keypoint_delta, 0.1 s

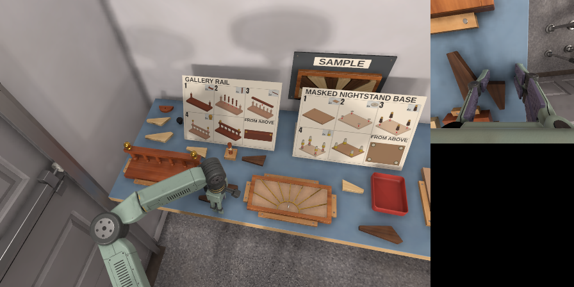R -98 1024 451, 0 100 0, -35 0 -94, 49. Base. Camera 1047, -9 81 58, 99 12 0

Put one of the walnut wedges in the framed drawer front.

R500495500
